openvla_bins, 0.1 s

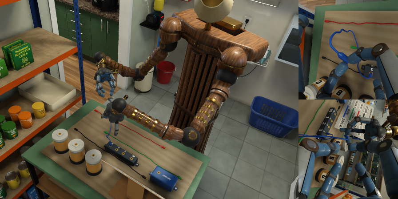R -277 -49 1651, 26 88 -40, -51 -23 -83, 55, tips 0 -38 179, 38 0 179, 0 37 178, -37 0 179. L -234 107 1592, -26 26 93, 94 -13 31, 7, tips 0 13 162, 115 0 177, 0 -14 162, -115 0 177. Base. Camera 1364, 11 -76 -65

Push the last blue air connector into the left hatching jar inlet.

128 128 128 128 128 128 72 128 128 128 128 128 128 128 128 128 128 128 128 128 128 128 128 128 128 0 128 128 128 128 128 128 128 128 128 128 128 128 128 128 128
